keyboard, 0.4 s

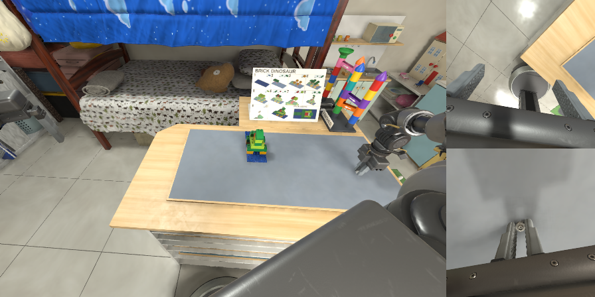R 617 626 465, 0 100 0, -4 0 -100, 15. L -469 288 294, 0 100 0, 90 0 44, 110. Base. Head -26 46. Camera 649, 0 72 70, 100 0 0

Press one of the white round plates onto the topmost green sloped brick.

R> a27 r42 w8 x8
